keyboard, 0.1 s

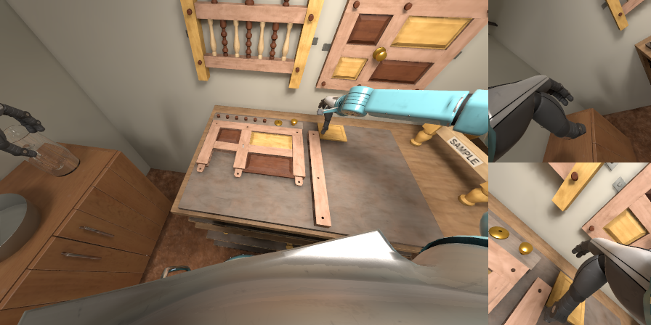R 326 454 540, 2 99 17, 15 -17 97, 96, tips 15 -21 118, 21 114 119, 4 116 120. L -497 281 262, -6 98 20, 29 21 -93, 54, tips 15 -12 125, 21 -81 126, 4 -82 125. Base. Head -11 55. Camera 568, 0 82 57, 100 0 0

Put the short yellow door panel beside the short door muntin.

R> d20 f8 w4 k1
